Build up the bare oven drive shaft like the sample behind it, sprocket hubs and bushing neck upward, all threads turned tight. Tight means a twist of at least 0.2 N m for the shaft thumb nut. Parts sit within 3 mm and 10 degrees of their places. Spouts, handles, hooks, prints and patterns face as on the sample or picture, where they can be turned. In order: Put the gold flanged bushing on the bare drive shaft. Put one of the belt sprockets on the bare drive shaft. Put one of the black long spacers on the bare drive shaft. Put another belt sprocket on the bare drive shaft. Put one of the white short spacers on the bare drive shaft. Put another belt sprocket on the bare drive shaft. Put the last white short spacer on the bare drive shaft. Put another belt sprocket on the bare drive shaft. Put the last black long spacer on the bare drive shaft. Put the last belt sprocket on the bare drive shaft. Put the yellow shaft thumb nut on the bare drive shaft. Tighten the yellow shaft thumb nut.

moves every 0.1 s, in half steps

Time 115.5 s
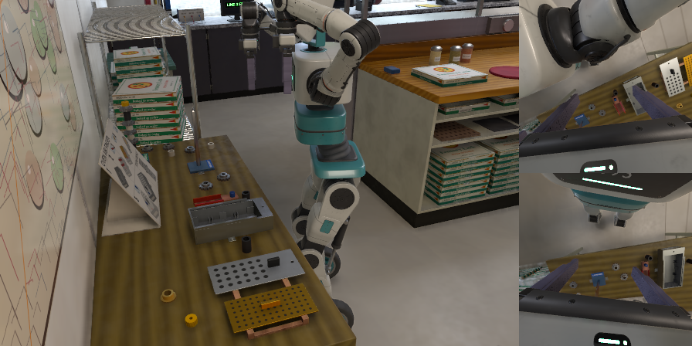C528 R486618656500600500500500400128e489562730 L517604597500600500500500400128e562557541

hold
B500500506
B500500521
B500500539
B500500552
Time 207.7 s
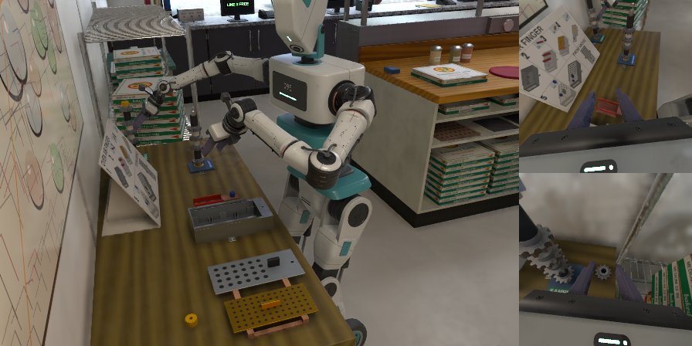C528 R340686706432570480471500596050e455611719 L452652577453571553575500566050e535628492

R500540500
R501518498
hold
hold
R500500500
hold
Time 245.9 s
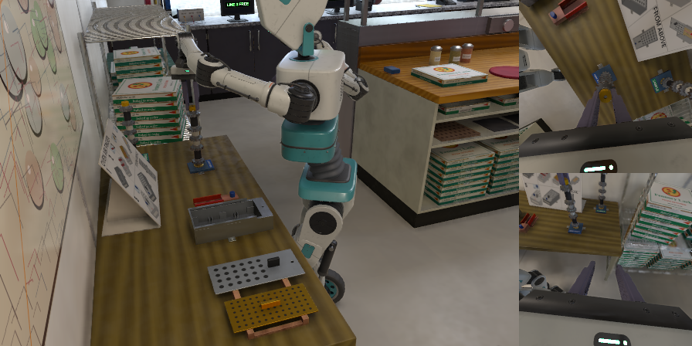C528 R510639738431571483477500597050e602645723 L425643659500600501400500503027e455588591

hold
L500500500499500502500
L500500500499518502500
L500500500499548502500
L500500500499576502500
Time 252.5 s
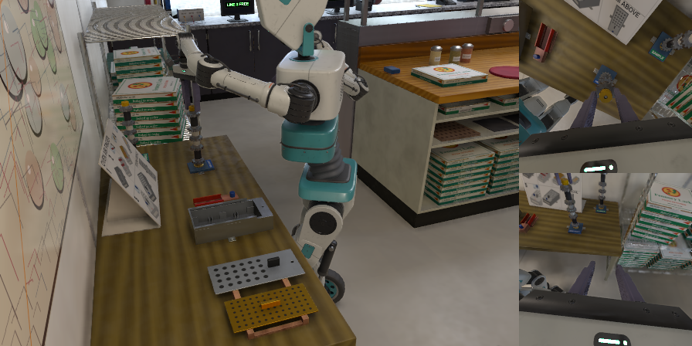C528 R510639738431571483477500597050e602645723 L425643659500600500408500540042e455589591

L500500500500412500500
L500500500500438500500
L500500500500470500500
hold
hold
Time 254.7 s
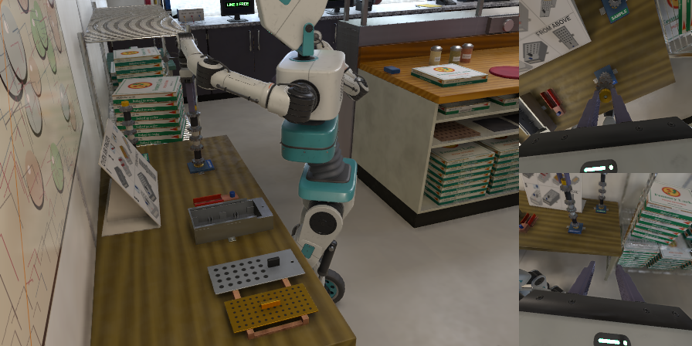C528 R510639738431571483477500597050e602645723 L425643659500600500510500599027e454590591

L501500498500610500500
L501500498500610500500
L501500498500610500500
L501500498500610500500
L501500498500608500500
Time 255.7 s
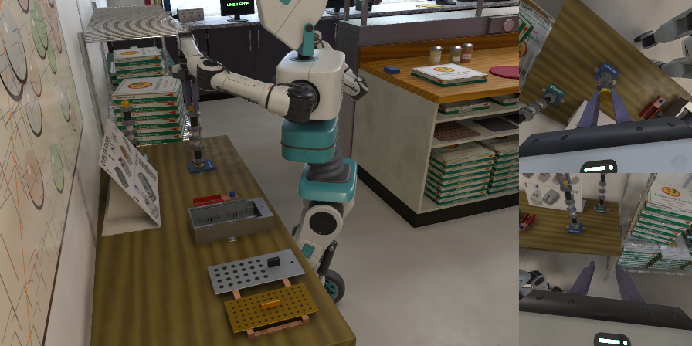C528 R510639738431571483477500597050e602645723 L425643659500600500577500436027e454591591

L499500497500608500500
L498500499499608502500
L498500499499610502500
L498500499499610502500
L498500499500610500500
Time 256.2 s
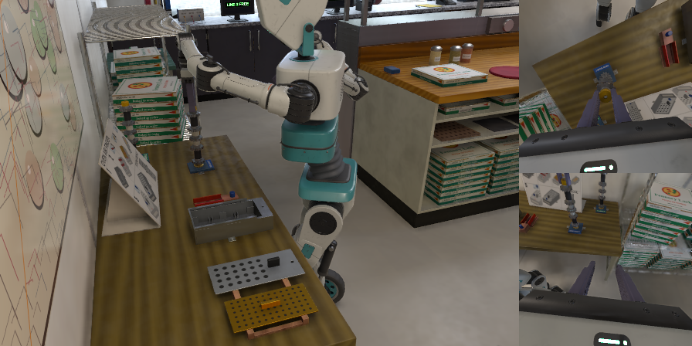C528 R510639738431570483477500597050e602645723 L425643659500600500496500400027e454592592

L498500499500606500500
L498500499502596501500
L498500499502578501500
L498500499502546501500
hold
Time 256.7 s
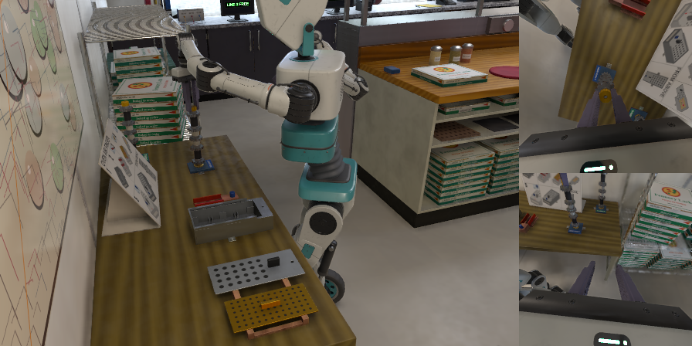C528 R510639738431570483477500597050e602645723 L425643659500600500427500432027e454592592

hold
hold
L498500499500500500515
hold
hold
hold
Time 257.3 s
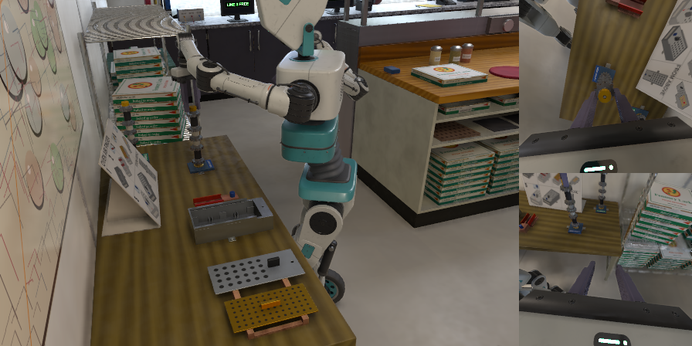C528 R510639738431571483477500597050e602645723 L425643659500600500426500432042e454592592

L502500501500482500500
L502500501500450500500
L502500501500422500500
L500500500500404500500
L500500500500394500500
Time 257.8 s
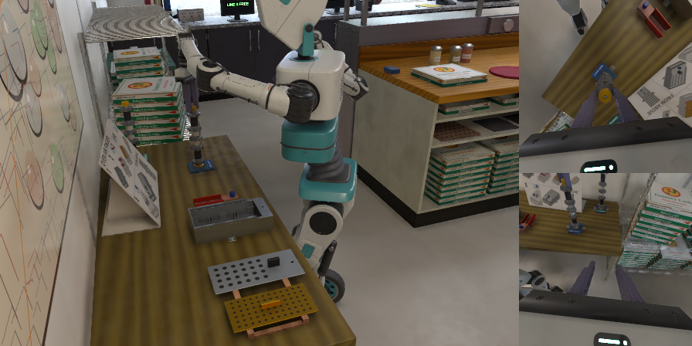C528 R510639738431571483477500597050e602645723 L425643659500600500470500405042e454592592

L500500500500390500500
L500500500500390500500
L500500500500390500500
L500500500500390500500
L500500500500390500500
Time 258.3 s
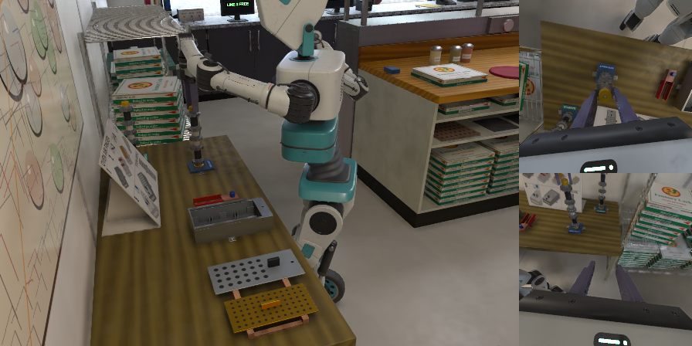C528 R510639738431571483477500597050e602645723 L425643659500600499567500425042e454591592

L500500500502390501500
L500500500502390501500
L500498500500390500500
L500498500500390500500
L500500500500390500500
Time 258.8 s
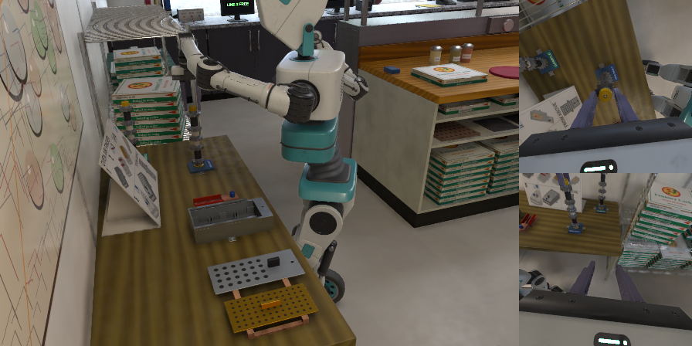C528 R510639738431571483477500597050e602645723 L425643659500600500598500519042e454590591

L500502500500388500500
L500500500500388500500
L500500500500390500500
L500500500500390500500
L500500500500390500500
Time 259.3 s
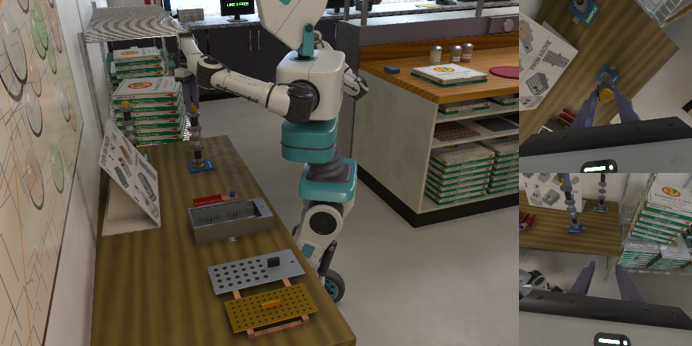C528 R510639738431571483477500597050e602645723 L425643659500600500533500594042e454590591

L500500500500390500500
L500500500500390500500e500502500
L500500500500398500500
L500500500500410500500
L500500500500438500500
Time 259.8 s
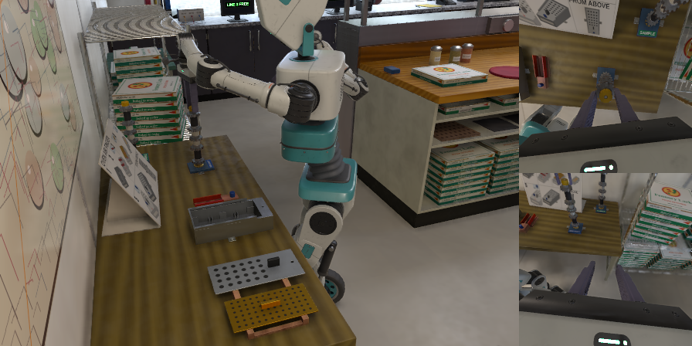C528 R510639738431570483477500597050e602645723 L425643659500600500437500578042e454589591

L500500500500472500500
hold
hold
L500500500500500500495
hold
L500500500500500500495
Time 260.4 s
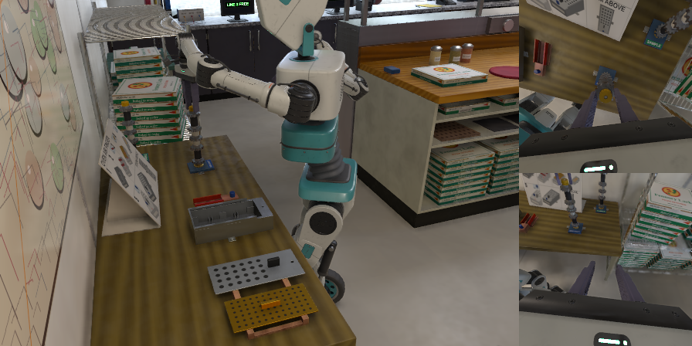C528 R510639738431571483477500597050e602645723 L425643659500600500432500573037e454589591

L500500500500500500495
hold
L500500500500500500495
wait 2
L500500500500500500495
hold
L500500500500500500495
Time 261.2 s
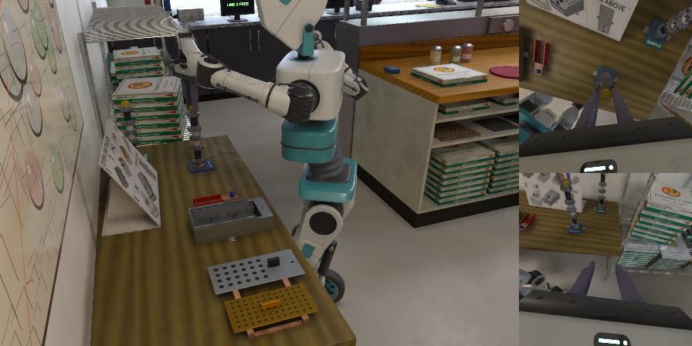C528 R510639738431571483477500597050e602645723 L425643659500600500432500573032e454589591

hold
L502500501500500500495
hold
hold
hold
hold
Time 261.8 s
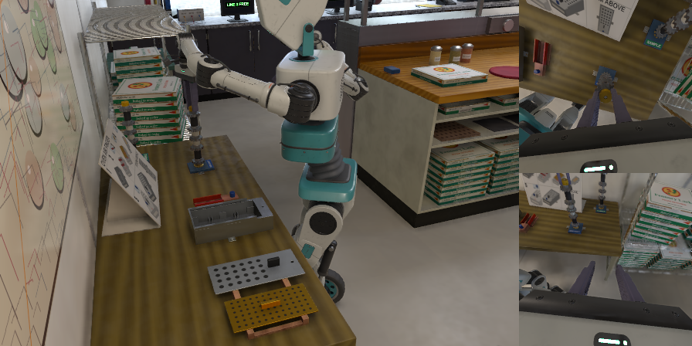C528 R510639738431571483477500597050e602645723 L425643659500600500432500573027e454589591

L500500500500500500504
L500500500500506500500
L500500500500530500500
L502500501500558500500
L502500501500580500500
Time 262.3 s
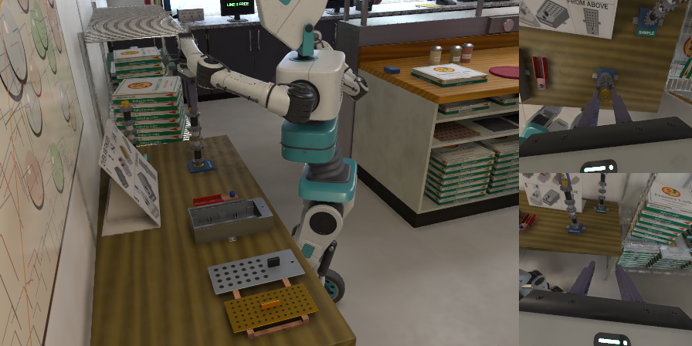C528 R510639738431571483477500597050e602645723 L425643659500600500456500590027e454589591

L502500501500594500500
L503500499500600500500
L501500498500600500500
L501500498500600500500
L501500498500600500500
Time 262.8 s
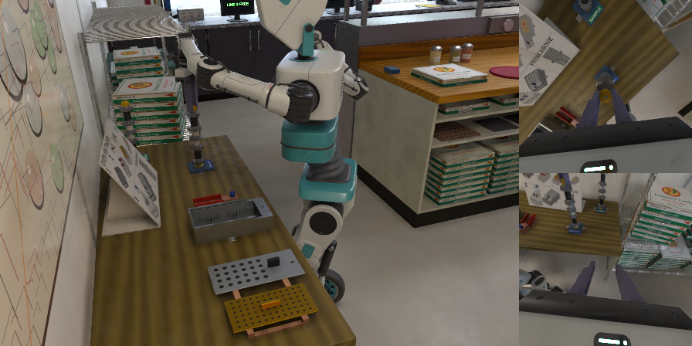C528 R510639738431571483477500597050e602645723 L425643659500600500546500589027e454590591

L501500498500600500500
L501500498500602500500
L501500498500602500500
L501500498500600500500
L501500498500600500500
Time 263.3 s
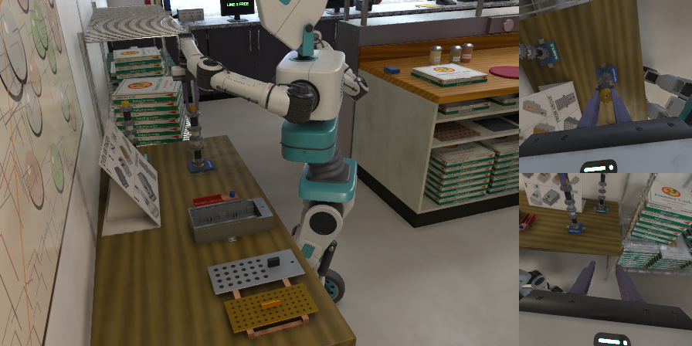C528 R510639738431571483477500597050e602645723 L425643659500600500599500515027e454591592

L499500497500600500500
L499500497500600500500
L499500497500600500500
L499500497500602500500
L499500497499602502500
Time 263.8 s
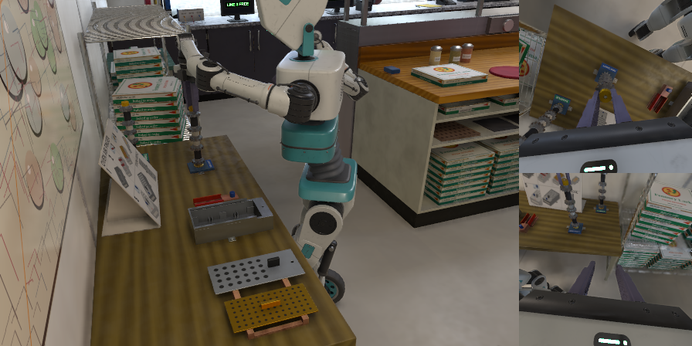C528 R510639738431571483477500597050e602645723 L425643659500600500570500428027e454592591

L498500499499600502500
L500500500499598502500
L500500500500590500500
L500500500500576500500
L501500498500546500500
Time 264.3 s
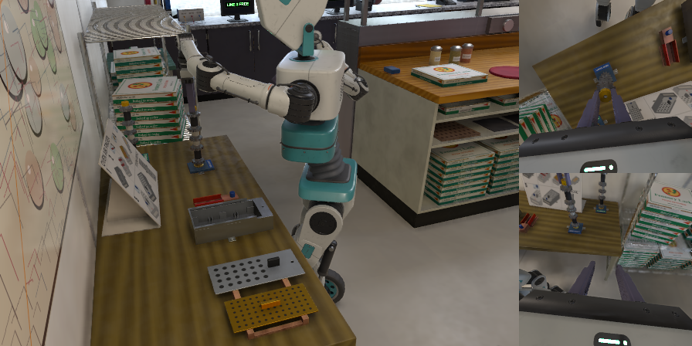C528 R510639738431571483477500597050e602645723 L425643659500600500501500400026e454592592

hold
hold
L501500498500506500540
L501500498500506500540
L501500498500504500540
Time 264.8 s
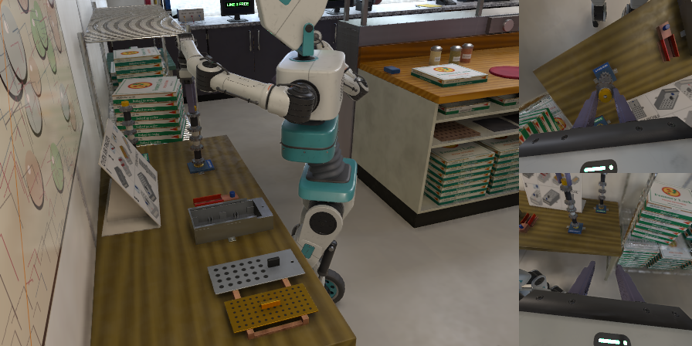C528 R510639738431571483477500597050e602645723 L425643659500600500497500400048e454592591

L500500500500502500533
hold
hold
L500498500
L500490500
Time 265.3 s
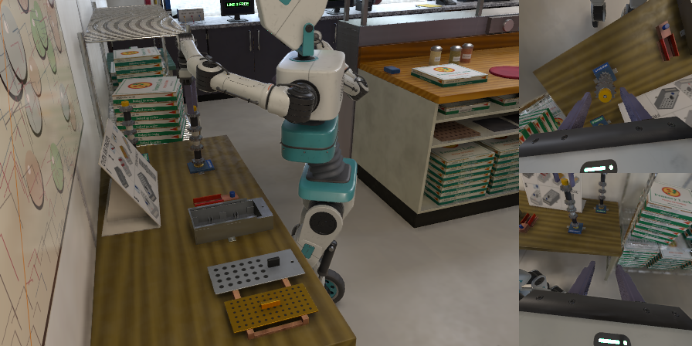C528 R510639738431571483477500597050e602645723 L425642659500600500497500400070e454592592

L503478499
L504462497
L509454491
L525462475
L541476458e484476437
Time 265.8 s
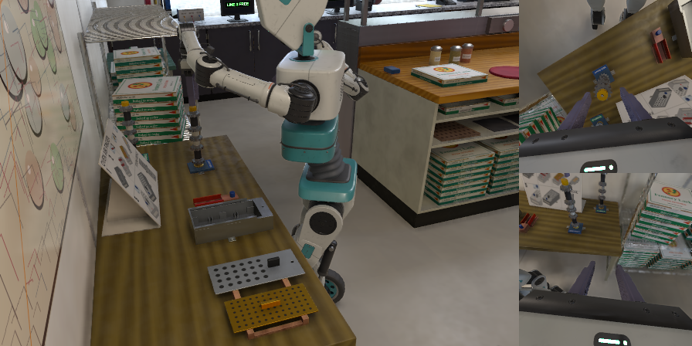C528 R510639738431570483477500597050e602645723 L429634655500600500496500400070e454587589

L546484452500500500500e488466425
L548488453e492470434
L537492466
L523498478
L510500490
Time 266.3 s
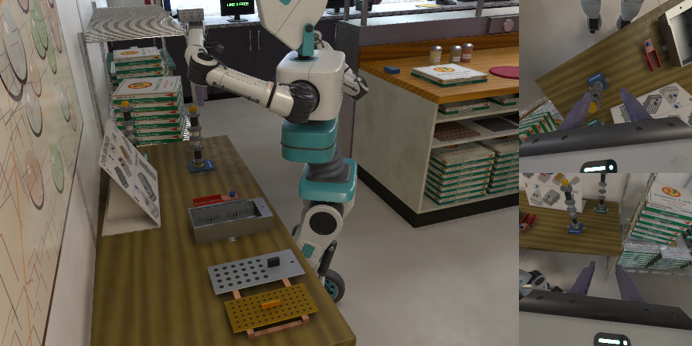C528 R510639738431570483477500597050e602645723 L438631646499600500496500400070e451582574

hold
hold
hold
hold
hold
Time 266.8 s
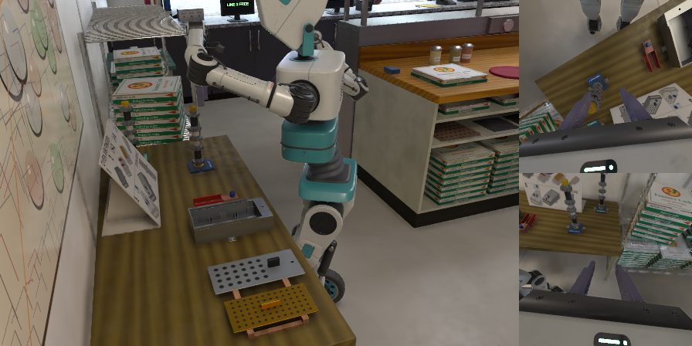C528 R510639738431571483477500597050e602645723 L438631646500600500496500400070e451582574

hold
hold
hold
hold
hold
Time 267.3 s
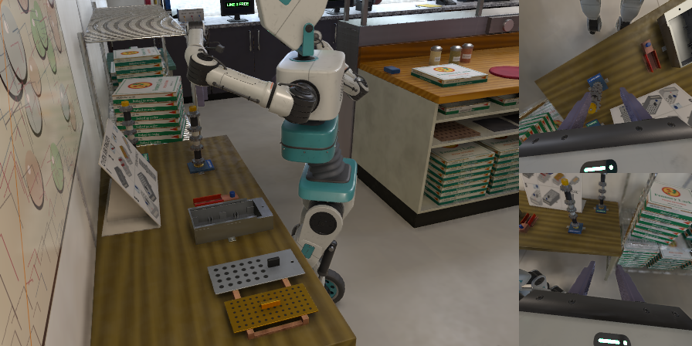C528 R510639738431571483477500597050e602645723 L438631646500600500496500400070e451582574

done
